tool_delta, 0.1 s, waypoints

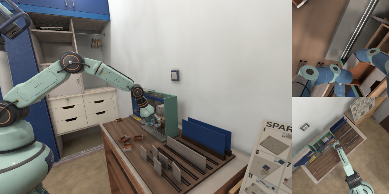R 23 356 790, 33 93 15, 85 -37 38, 38, tips 0 10 128, 31 17 147, -32 17 147. Base. Camera 476, -2 21 98, 100 8 0

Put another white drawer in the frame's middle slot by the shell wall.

R498517509500503494485t500500499i483498496m517497496 B500499500
